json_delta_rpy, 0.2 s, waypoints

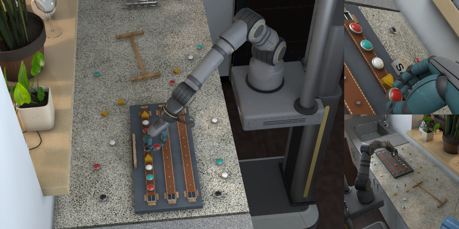R 501 334 68, 0 0 -100, 96 28 0, 18, tips 13 24 104, 20 55 105, 6 55 105. Base. Camera 526 1553 1481, -5 -69 -72, -100 9 -3

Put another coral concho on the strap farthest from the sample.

{"arm": {"position": {"x": -37.8, "y": 58.4, "z": -6.6}, "rotation": {"roll": -0.1, "pitch": 0.0, "yaw": 1.5}, "grip": 0.04, "thumb": {"thumb_x": 1.6, "thumb_y": 12.5, "thumb_z": -3.5}, "index": {"index_x": -0.9, "index_y": -6.0, "index_z": -1.7}, "middle": {"middle_x": -0.3, "middle_y": -5.7, "middle_z": -1.9}}, "base": {"forward": 0.2, "left": 0.0, "turn_left": 0.0}}
